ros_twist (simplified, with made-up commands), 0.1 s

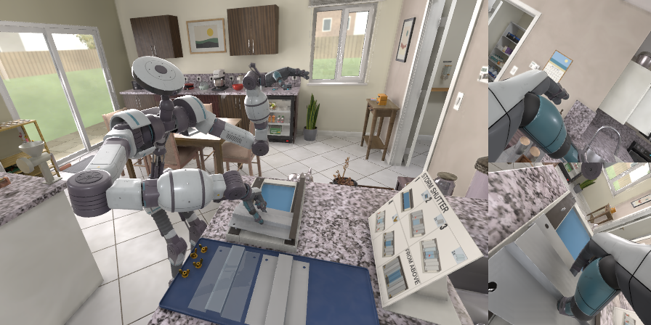R 722 -85 73, 42 13 -90, -29 96 0, 27, tips 22 25 153, 22 90 154, 9 56 79. L 654 373 563, 90 -35 -24, -42 -85 -33, 119, tips 21 14 152, 30 -130 154, 6 -130 154. Base. Camera 1141 -798 731, -52 74 -44, 83 56 -5

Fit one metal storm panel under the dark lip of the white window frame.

right_twist: {linear: {x: 0.019, y: 0.008, z: -0.002}, angular: {x: -0.01, y: -0.03, z: 0.01}}
right_gripper: {position: 0.012}
right_thumb: {thumb_x: 0.000, thumb_y: 0.000, thumb_z: 0.000}
right_index: {index_x: 0.000, index_y: 0.000, index_z: 0.000}
right_middle: {middle_x: 0.000, middle_y: 0.000, middle_z: 0.000}
left_twist: {linear: {x: 0.000, y: 0.000, z: 0.000}, angular: {x: 0.00, y: 0.00, z: 0.00}}
left_gripper: {position: 0.119}
left_thumb: {thumb_x: 0.000, thumb_y: 0.000, thumb_z: 0.000}
left_index: {index_x: 0.000, index_y: 0.000, index_z: 0.000}
left_middle: {middle_x: 0.000, middle_y: 0.000, middle_z: 0.000}
cmd_vel: {linear: {x: 0.000, y: 0.000}, angular: {z: 0.00}}
